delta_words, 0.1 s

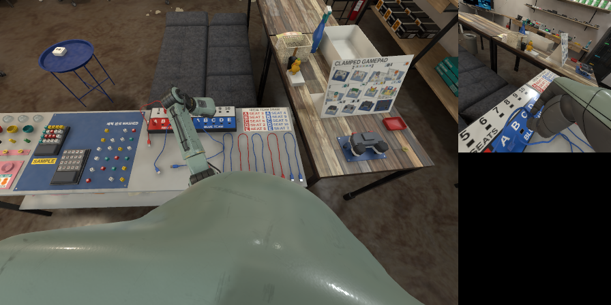R -121 726 607, -11 96 27, 96 3 29, 0, tips 19 43 149, 22 71 150, 8 54 75, -13 51 68. Base. Camera 861, 0 88 47, 100 0 0

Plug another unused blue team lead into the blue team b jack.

R right 6 down 2 near 7 tipaway 2 cw 10 tipleft 4 open 1t501513495i502487496m500500500r500500501
